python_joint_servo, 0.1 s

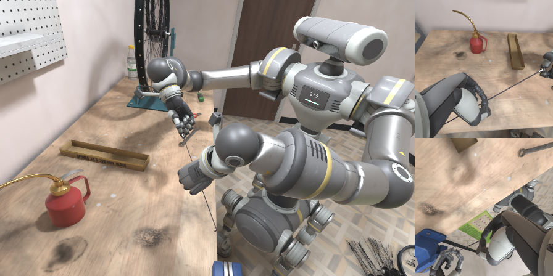R joints 74 53 -43 97 -69 87 -9, 600 -167 1084, 37 89 -27, -55 -2 -83, 0, tips 14 31 90, 16 45 92, 5 37 57, -8 35 51, -18 34 46. L joints 95 16 -69 67 94 -80 39, 645 -54 1045, -59 -32 -74, -79 42 45, 0, tips 14 -33 91, 16 -43 92, 6 -37 57, -8 -34 51, -18 -34 47. Torso joints 222. Camera 938 215 1413, -64 -55 -54, -71 69 13
right.servo_j([1.292, 0.923, -0.749, 1.692, -1.210, 1.526, -0.160])
right.gripper.move(0.000)
right.move_thumb(0.014, 0.031, 0.090)
right.move_index(0.016, 0.045, 0.092)
right.move_middle(0.005, 0.037, 0.057)
right.move_ring(-0.008, 0.035, 0.051)
right.move_little(-0.018, 0.034, 0.046)
left.servo_j([1.657, 0.272, -1.207, 1.169, 1.640, -1.391, 0.677])
left.gripper.move(0.000)
left.move_thumb(0.014, -0.033, 0.091)
left.move_index(0.016, -0.043, 0.092)
left.move_middle(0.006, -0.037, 0.057)
left.move_ring(-0.008, -0.034, 0.051)
left.move_little(-0.018, -0.034, 0.047)
torso.move(0.222)

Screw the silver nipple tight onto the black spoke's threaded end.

right.servo_j([1.277, 0.871, -0.743, 1.525, -0.970, 1.592, 0.075])
right.move_thumb(0.015, 0.032, 0.089)
right.move_index(0.016, 0.044, 0.091)
right.move_middle(0.005, 0.037, 0.058)
right.move_little(-0.017, 0.034, 0.047)
left.servo_j([1.657, 0.272, -1.206, 1.168, 1.640, -1.391, 0.677])
left.move_thumb(0.015, -0.035, 0.090)
left.move_index(0.016, -0.041, 0.090)
left.move_middle(0.005, -0.037, 0.057)
left.move_ring(-0.008, -0.035, 0.051)
